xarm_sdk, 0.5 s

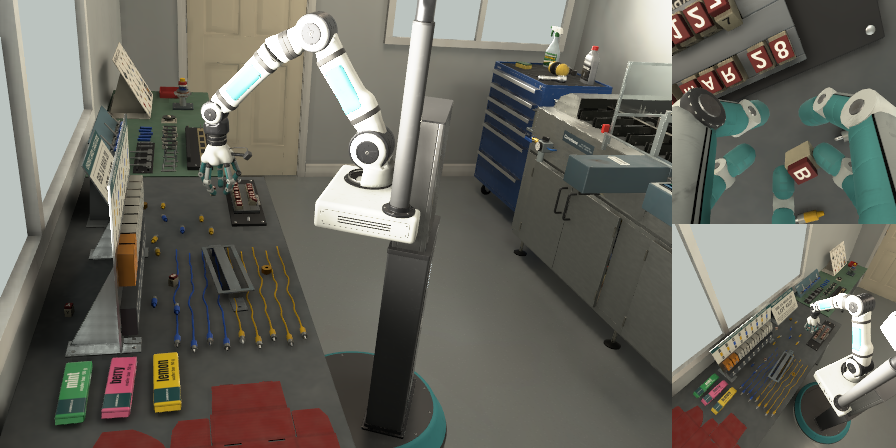R 541 -24 87, -5 -4 -100, 78 63 -7, 47, tips 0 -31 147, 30 -10 146, 19 26 147, -19 25 147, -30 -10 146. Base. Camera -221 1751 883, 19 -89 -42, -97 -24 8
arm.set_servo_cartesian([541.2, -23.6, 87.0, -176.2, -0.3, 129.0])
arm.set_gripper_position(254)
arm.move_thumb(0.0, -31.3, 146.6)
arm.move_index(30.2, -10.3, 146.1)
arm.move_middle(19.0, 25.8, 147.0)
arm.move_ring(-18.9, 25.3, 146.7)
arm.move_little(-30.2, -9.5, 146.3)
base.move(0.0, 0.0, 0.0)

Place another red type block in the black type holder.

arm.set_servo_cartesian([562.1, -145.3, 87.2, -175.9, 0.2, 176.6])
arm.set_gripper_position(245)
arm.move_thumb(0.0, -31.2, 146.6)
arm.move_index(30.1, -10.3, 146.1)
arm.move_middle(17.3, 25.3, 146.7)
arm.move_ring(-17.7, 26.0, 146.5)
arm.move_little(-30.1, -9.4, 146.4)
base.move(-0.1, 0.2, 0.0)
